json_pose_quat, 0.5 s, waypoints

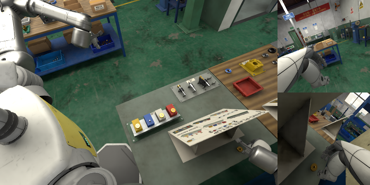R 680 -560 63, 1 0 -100, 97 -25 0, 40, tips 14 23 134, 25 78 135, 7 79 135, -11 43 71. L 499 420 360, 35 15 -93, -25 -94 -24, 33, tips 15 -26 134, 26 -75 135, 7 -75 135, -11 -43 71. Base. Camera 216 -300 880, 33 44 -84, 71 -70 -9
{"right": {"position": [0.680, -0.560, 0.063], "rotation": [0.000, 0.791, 0.612, 0.003], "gripper": 0.040, "thumb": [0.014, 0.023, 0.134], "index": [0.025, 0.078, 0.135], "middle": [0.007, 0.079, 0.135], "ring": [-0.011, 0.043, 0.071]}, "left": {"position": [0.499, 0.420, 0.360], "rotation": [0.102, -0.971, 0.144, -0.163], "gripper": 0.033, "thumb": [0.015, -0.026, 0.134], "index": [0.026, -0.075, 0.135], "middle": [0.007, -0.075, 0.135], "ring": [-0.011, -0.043, 0.071]}, "base": [0.000, 0.000, 0.000]}

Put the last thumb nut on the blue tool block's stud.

{"right": {"position": [0.681, -0.551, 0.026], "gripper": 0.036, "thumb": [0.014, 0.025, 0.134], "index": [0.025, 0.077, 0.135], "middle": [0.007, 0.078, 0.135], "ring": [-0.011, 0.044, 0.071]}, "left": {"thumb": [0.014, -0.027, 0.134], "index": [0.026, -0.076, 0.135], "ring": [-0.011, -0.044, 0.071]}}
